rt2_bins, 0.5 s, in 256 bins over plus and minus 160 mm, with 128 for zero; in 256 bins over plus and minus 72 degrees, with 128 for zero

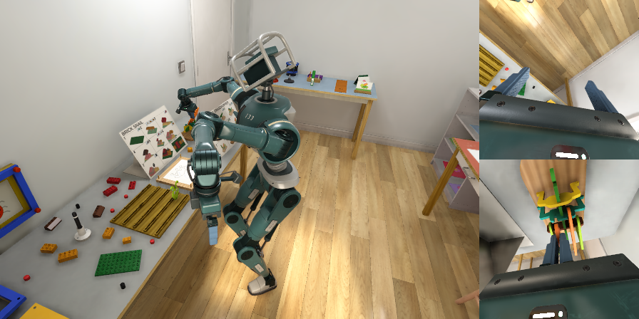R 287 -692 134, -28 -33 -90, 78 -63 -2, 5. L 390 545 364, 0 0 -100, 0 100 0, 110. Base. Camera 470 1082 932, -24 -80 -55, -96 27 3

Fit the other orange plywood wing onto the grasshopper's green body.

0 128 128 124 128 128 127 255 128 128 128 128 128 128 0 128 128 128
